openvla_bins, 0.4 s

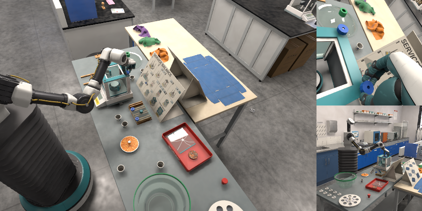R -202 -218 1304, -6 64 77, 36 -70 61, 18, tips 14 29 124, 24 62 125, 6 62 125, -10 43 56, -22 42 51. Base. Camera 1123, 6 -64 -76

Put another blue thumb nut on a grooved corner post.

128 130 131 128 128 128 54 127 113 132 130 137 130 128 136 130 128 128 128 128 128 128 128 128 128
